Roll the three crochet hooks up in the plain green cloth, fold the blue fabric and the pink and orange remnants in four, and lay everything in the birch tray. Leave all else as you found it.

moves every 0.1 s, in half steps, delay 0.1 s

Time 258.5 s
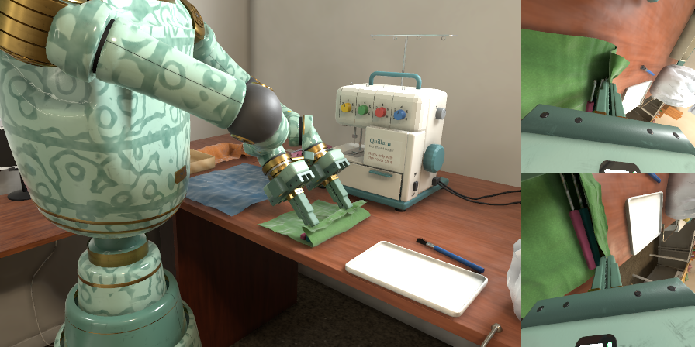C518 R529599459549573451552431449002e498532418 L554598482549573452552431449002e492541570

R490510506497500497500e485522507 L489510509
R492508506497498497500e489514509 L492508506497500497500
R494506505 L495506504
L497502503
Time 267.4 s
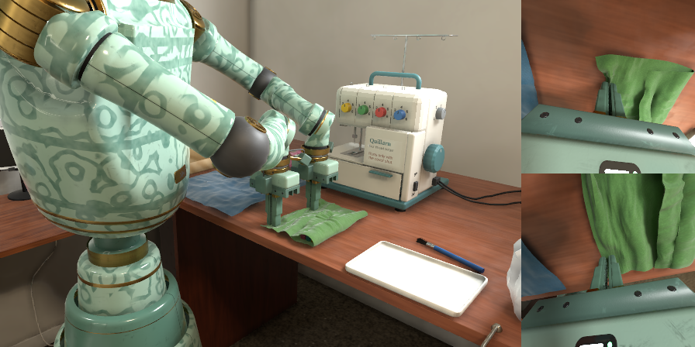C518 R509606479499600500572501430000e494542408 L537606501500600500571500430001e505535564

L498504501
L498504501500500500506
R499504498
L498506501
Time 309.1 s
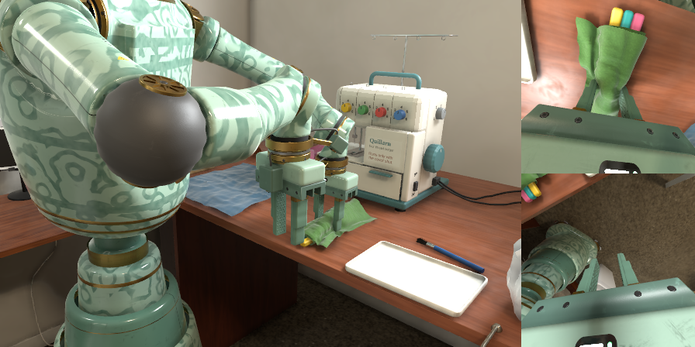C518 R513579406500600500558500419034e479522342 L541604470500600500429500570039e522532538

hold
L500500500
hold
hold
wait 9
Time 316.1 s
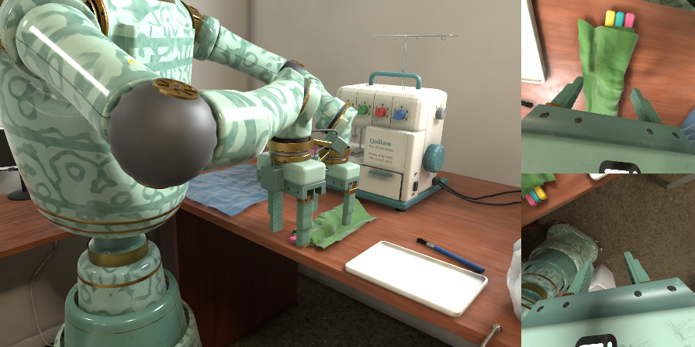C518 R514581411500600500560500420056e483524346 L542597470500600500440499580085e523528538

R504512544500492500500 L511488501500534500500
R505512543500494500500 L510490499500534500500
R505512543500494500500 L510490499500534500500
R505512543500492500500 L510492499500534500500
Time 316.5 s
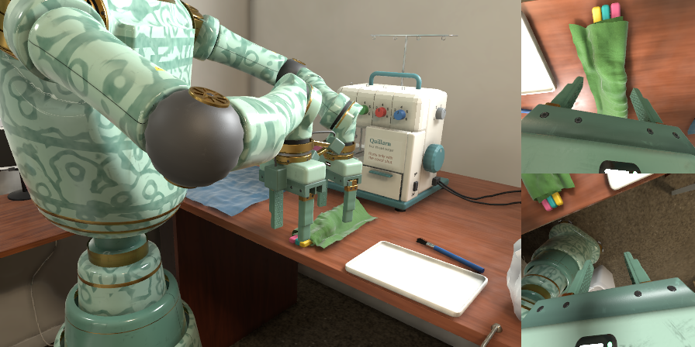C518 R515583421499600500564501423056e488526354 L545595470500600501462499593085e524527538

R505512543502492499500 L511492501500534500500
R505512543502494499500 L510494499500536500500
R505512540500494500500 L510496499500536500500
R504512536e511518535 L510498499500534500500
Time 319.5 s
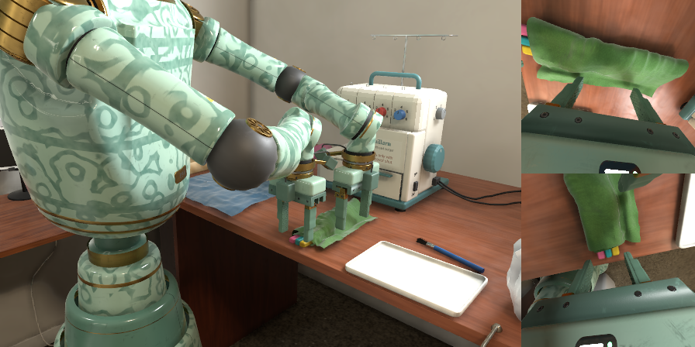C518 R520602454500600500571500430056e496540386 L555602469500600500570500571085e522533533

R501516502 L498514501
L500506500
hold
R498500501
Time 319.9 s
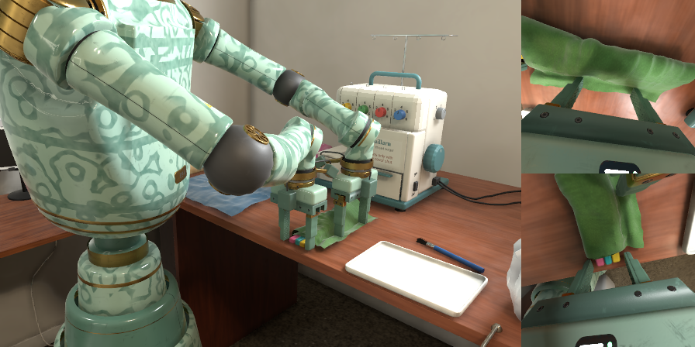C518 R521605454500600500572500430056e495541386 L555605469500600500570500571085e522534532

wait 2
R500498500 L498500501
L498502501
L499504498
L499504498
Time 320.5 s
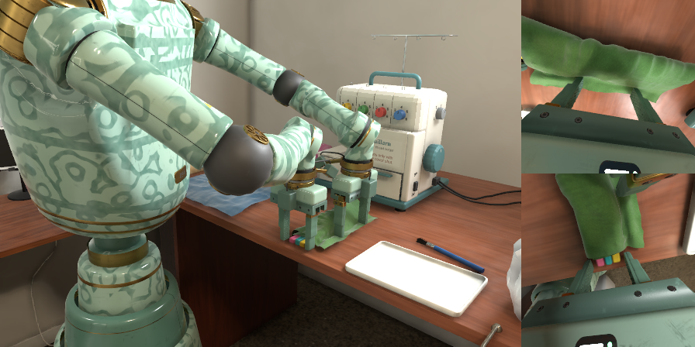C518 R521606454500600500572500430056e495541386 L555605470500600500570500571085e522535532

hold
L498504501
hold
hold
hold
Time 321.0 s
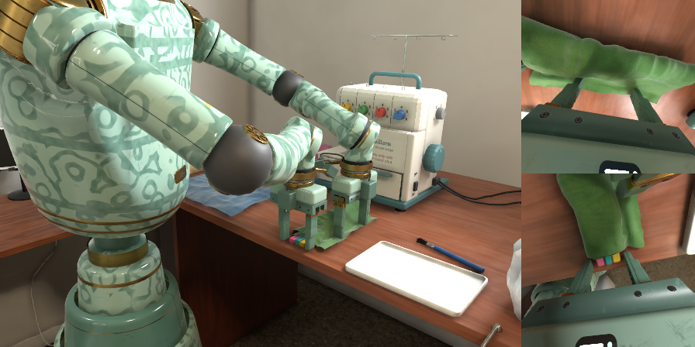C518 R521605454500600500572500430056e495541386 L555606469500600500570500571085e522535532

R500500500500500500496
hold
R500500500500500500496 L498502501
R500498500500500500496
R500498500500500500496
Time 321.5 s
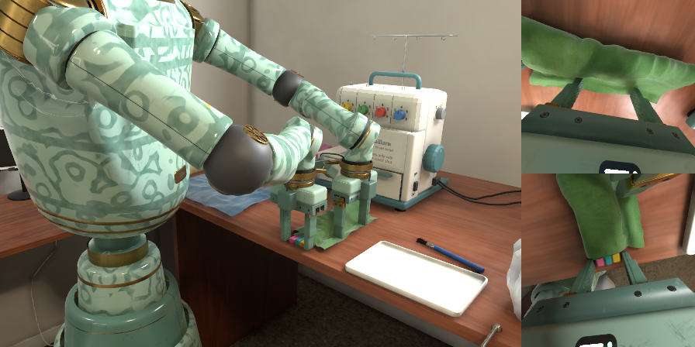C518 R521606454500600500572500430048e495541387 L554606469500600500570500571085e522535532

R500498500500500500496
R499500498500500500496
R500500500500500500496
R498500501500500500496
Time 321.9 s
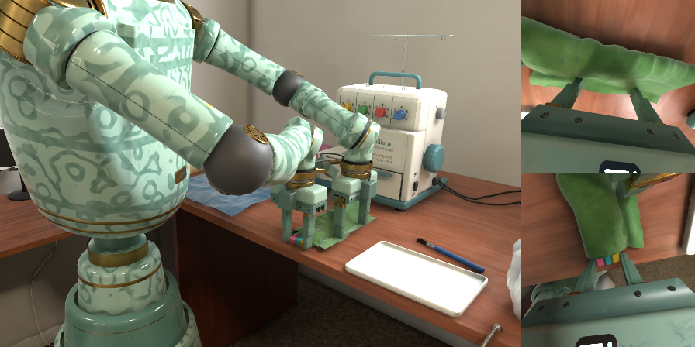C518 R521606454500600500572500430040e495541386 L554606469500600500570500571085e522535532

R498500501500500500496
hold
R500498500500500500496 L500504500
hold
R500500500 L498502501
hold
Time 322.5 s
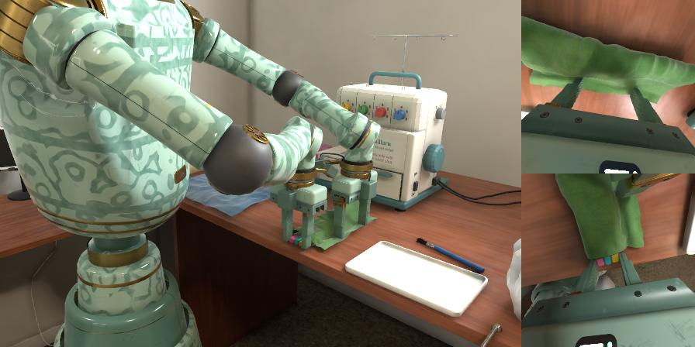C518 R521606454500600500572500430039e495541387 L555606469500600500570500571085e522535532

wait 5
L498504501
hold
hold
hold
L498502501
hold
hold
hold
hold
L500504500
hold
L498502501
hold
hold
hold
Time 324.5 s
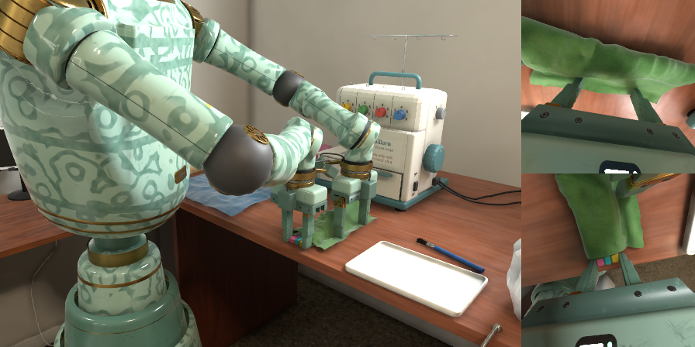C518 R521606454500600500571500430039e495541386 L555606469500600500570500571085e522535532

hold
L500504500
hold
hold
L498502501
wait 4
L500504500
hold
hold
L498502501
hold
hold
hold
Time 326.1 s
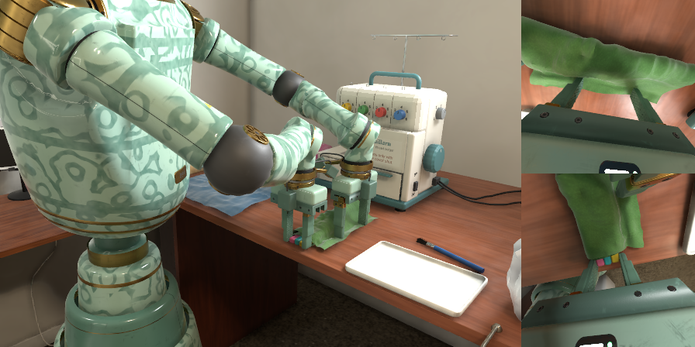C518 R521606454500600500571500430039e495541386 L555606469500600500570500571085e522535532

hold
L498504501
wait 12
R495498504
R491498508
R491498511 L498502501
R491498511
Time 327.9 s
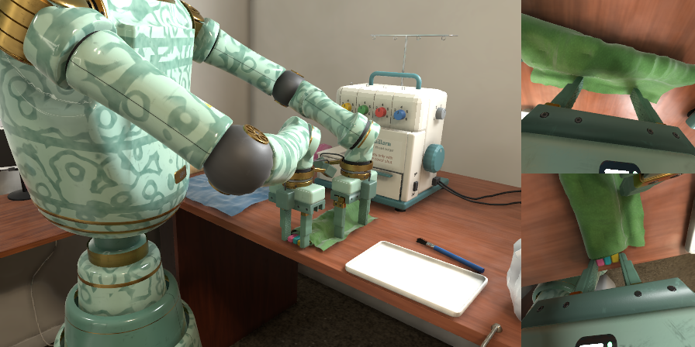C518 R519605456500600500571500430039e495541387 L554606469500600500570500571085e522535532

R489498509
R489498509 L498504501
R491500508
R492500509
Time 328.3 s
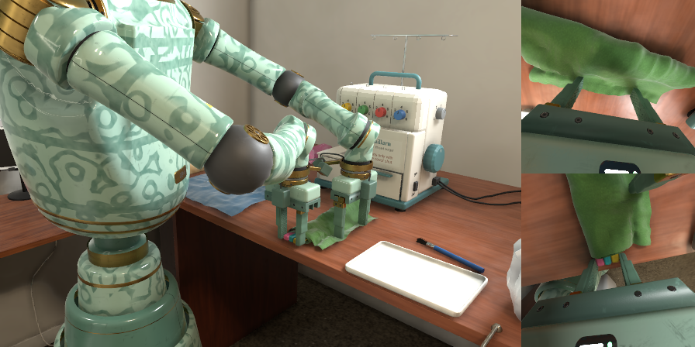C518 R517605457500600500571500430039e495542388 L555606469500600500570500571085e522535532

hold
hold
L500502500
hold
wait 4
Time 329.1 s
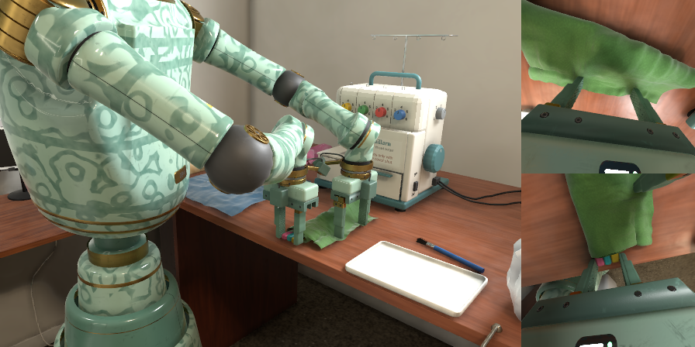C518 R517605458500600500571500430039e495542389 L555606469500600500570500571085e522535532

L498502501500500500496
L498492501
L501480502500500500496
L503464503
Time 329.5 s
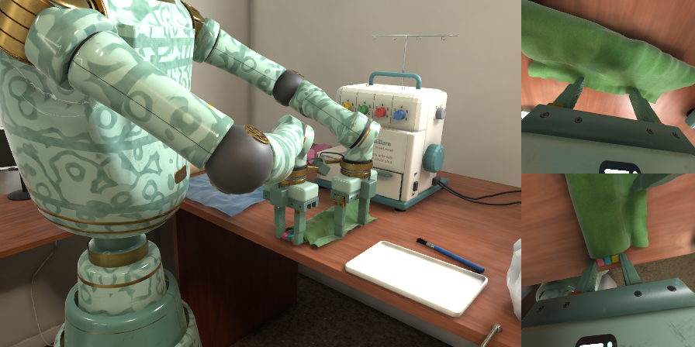C518 R517605458500600500572500430039e495542389 L554604470500600500570500571077e522534533

L502458509501500502496
L503462521
L503472534500500500496
L505478543
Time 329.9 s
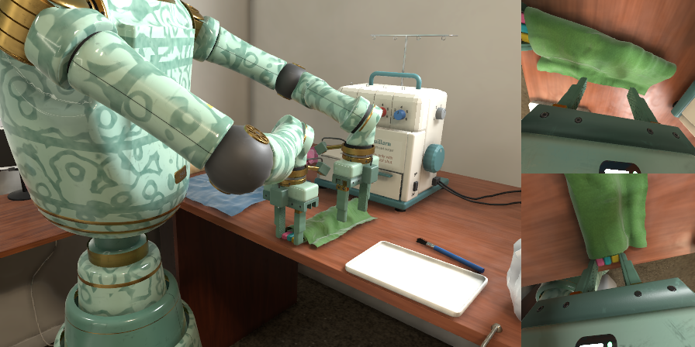C518 R517605458500600500572500430039e495542389 L555596474500600500570500571069e523530538

L505484546500500500496
L504492544
L502500546500500500496
L502510546
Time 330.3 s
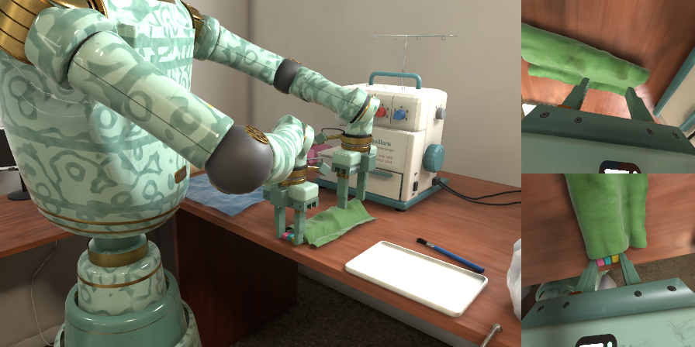C518 R517605458500600500572500430039e495542389 L556594484500600500570500571061e521528546

L501518541501500502496
L501532526
L499540511500498500496
L498534501
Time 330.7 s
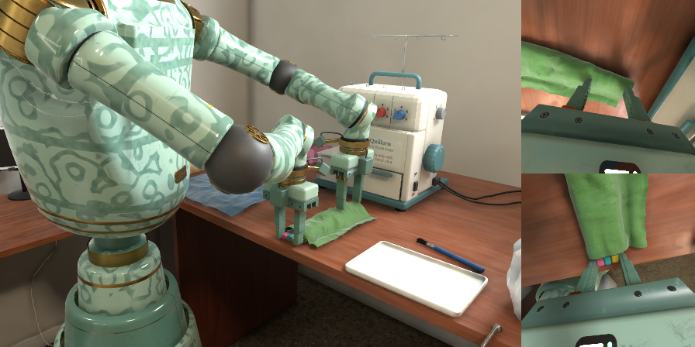C518 R517605458500600500571500430039e495542389 L557601490499600500570500572053e518530549

L498524501500500500496
L500512500
L497504500500500500496
hold
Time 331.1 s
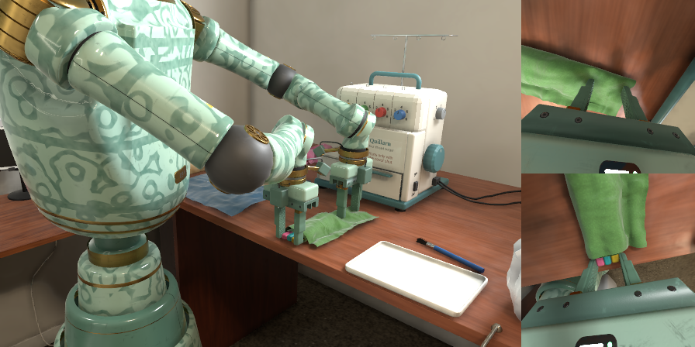C518 R517605458500600500572500430039e495542389 L557604490499600500570500572045e518532548

L500500500500500500496
hold
L500498500500500500496
hold
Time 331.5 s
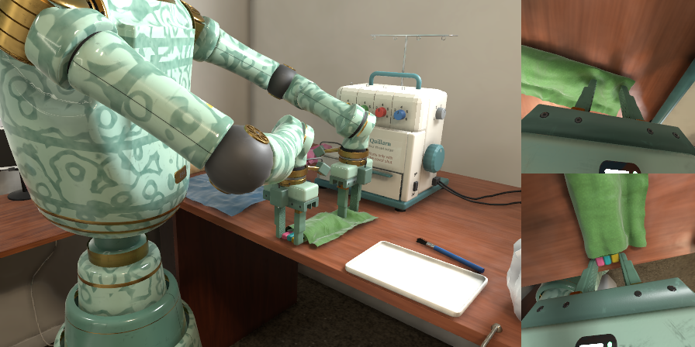C518 R517605458500600500572500430039e495542389 L557604490499600500570500572037e518532548

L497498500500500500496
hold
L500502500500500500497
L500504500
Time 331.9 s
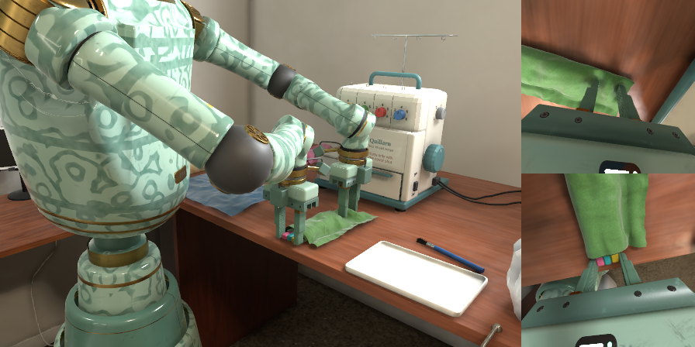C518 R517605458500600500572500430039e495542389 L557604490499600500570500572030e518532548

L500504500
L500504500
L498506501
hold
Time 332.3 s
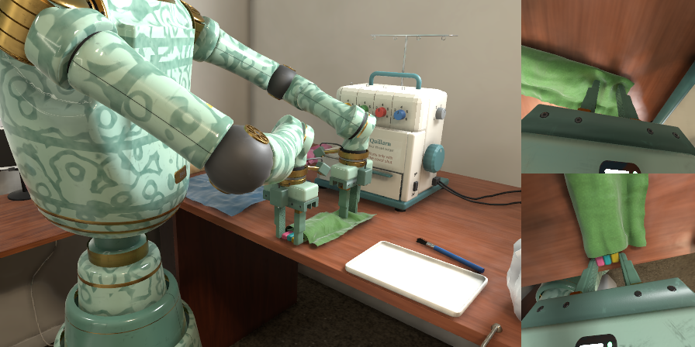C518 R517605458500600500572500430039e495542389 L557605490499600500570501572030e518532548

hold
L499504498
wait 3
L498504501
hold
hold
L497504500500500500496
L496504498
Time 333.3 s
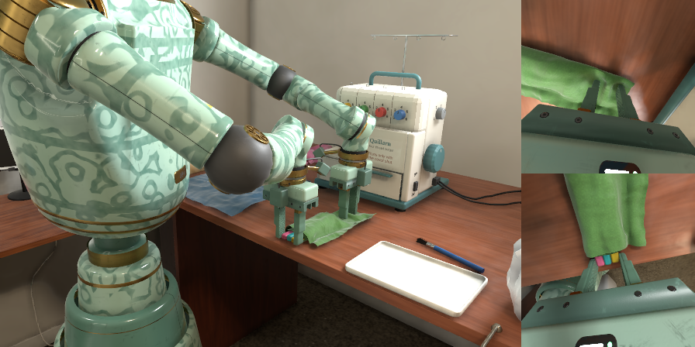C518 R517605458500600500571500430039e495542389 L557605490499600500570500572030e518532548

L495504497500500500496
L495504497500500500496
L495506497500500500496
L496506495500500500496
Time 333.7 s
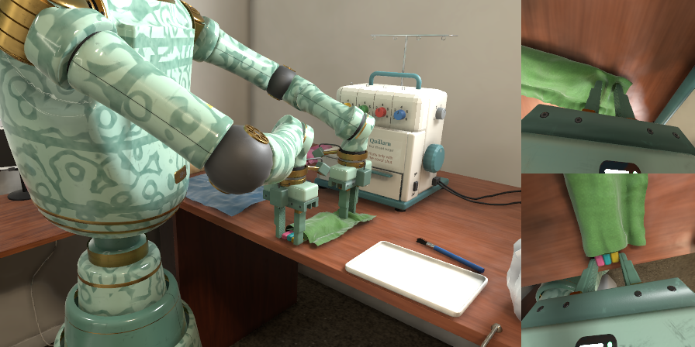C518 R517605458500600500572500430039e495542389 L556605489500600500570500572021e518533548

L495504497500500500496
L495504497500500500496
L495504497500500500496
L495504497500500500496
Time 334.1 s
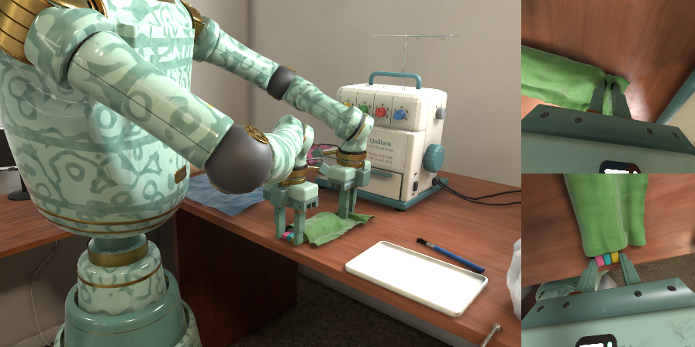C518 R517605458500600500572500430039e495542389 L555605488500600500570500572013e518533547

L495504497500500500497
L495506497500502500497
L495504497
L495504497498500501497
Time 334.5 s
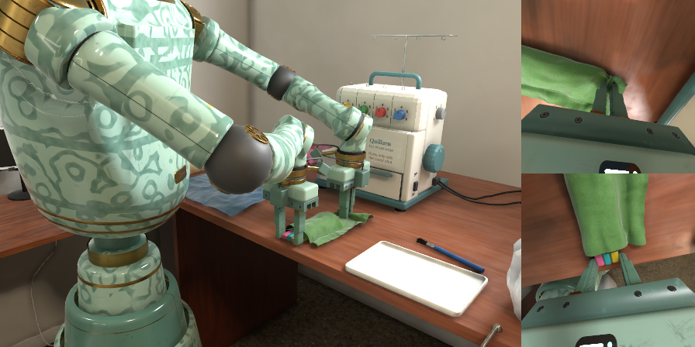C518 R517605458500600500572500430039e495542389 L555605488500600501570500572007e518533547

hold
L496506498
L496506498500500500500
hold
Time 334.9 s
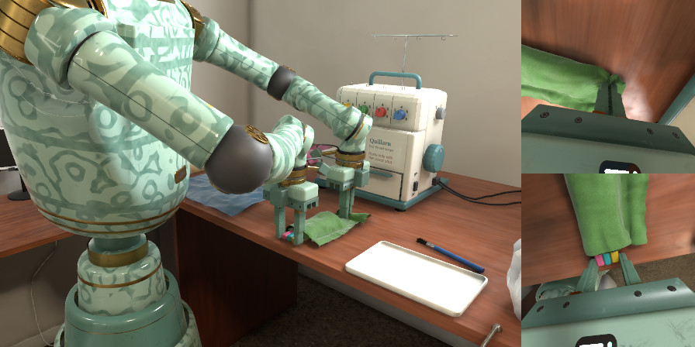C518 R517605458500600500572500430039e495542389 L555605488500600500570500572003e518533547

L497504500
hold
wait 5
R498492501 L497496500
R498484501 L494488500
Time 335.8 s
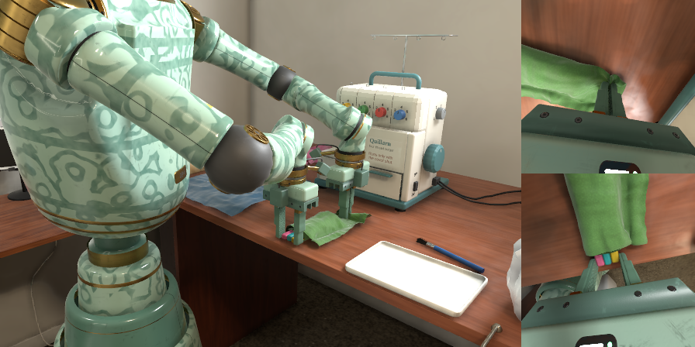C518 R517605458500600500571500430039e495541389 L554605487500600500570500572003e518533547

R500476500 L493476501
R500470500 L493466501
R497466500e506490495 L494462500
R500466500e506488495 L494462500
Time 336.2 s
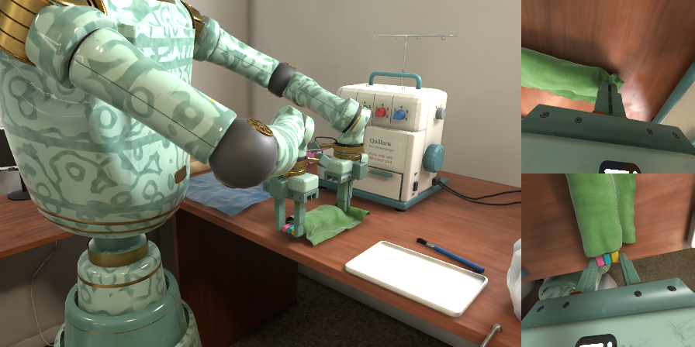C518 R517599458500600500572500430039e497539388 L553599488500600500570500572003e518530550

R500466500 L494464500
R498466501 L496464501
R498466501 L496464501
R500464500 L497462500
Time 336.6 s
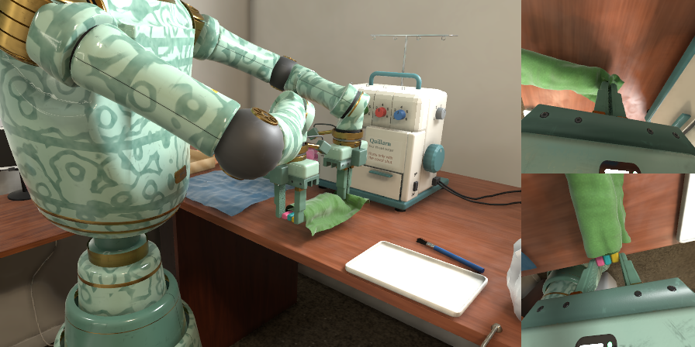C518 R517592458500600500572500430039e499535387 L552591488500600500570500572003e519526551

R500464500 L497462500
R500466500 L496464498
R498464501 L497464500
R498466501 L497464500
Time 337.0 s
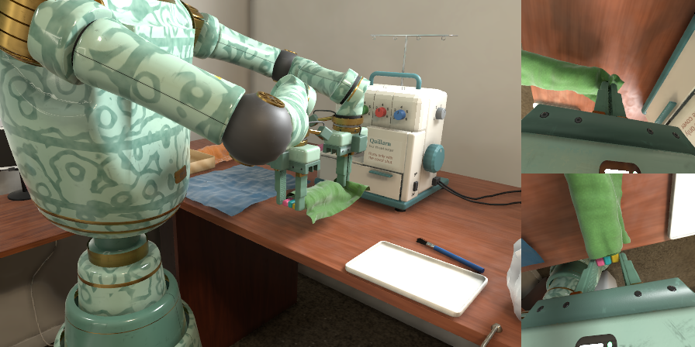C518 R517584458500600500572500430039e502529387 L552583488500600500570500572003e520522552

R500472500 L497470500
R499480498 L497480500
R499490498502500499500
L500496500
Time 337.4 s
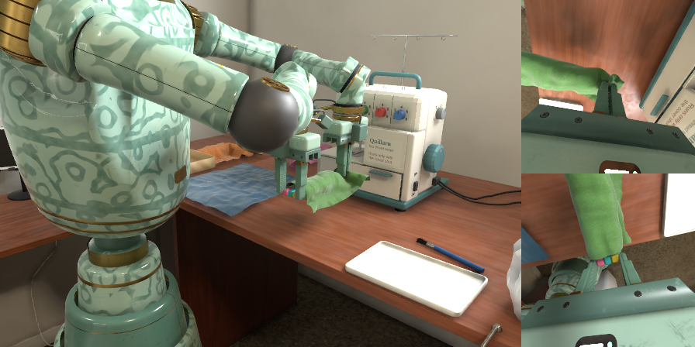C518 R517580458500600500572500430039e503526386 L551578488500600500570500572003e521519553

R498500501
hold
hold
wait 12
R493498495 L492500497
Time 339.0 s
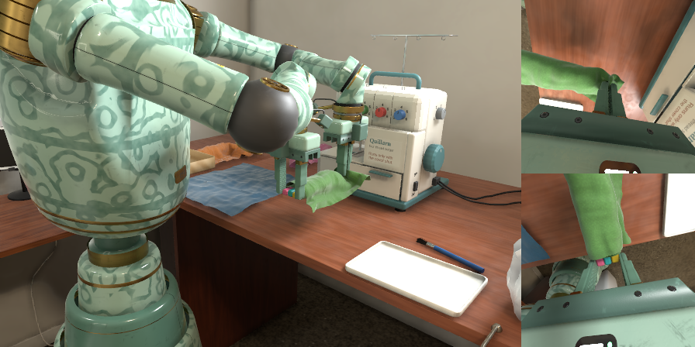C518 R517580458500600500572500430039e503527386 L551578488500600500570500572003e521519553

R485498492 L485500492
R478498487 L478500487
R474498485 L474498485
R473500484 L473498484
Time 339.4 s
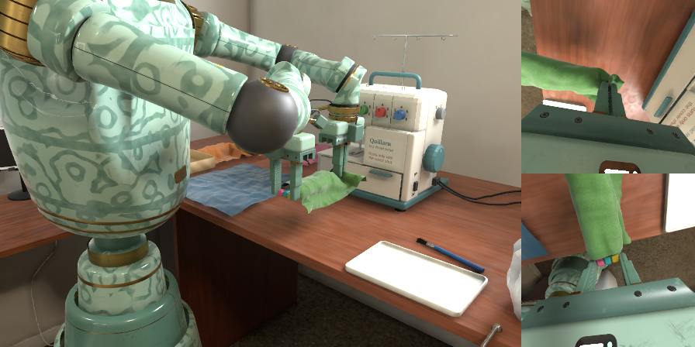C518 R513580456500600500572500430039e502526383 L547578485500600500570500572003e521519552

R473500484e493506482 L473498484
R477500488 L478500487
R485498492 L485500492
R492498497 L492500497
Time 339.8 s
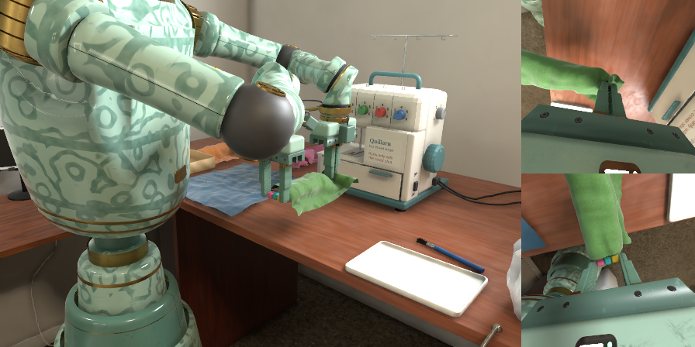C518 R508580453500600500572500430039e501527380 L543579482500600500570500571003e521519551

hold
L499498498
hold
hold
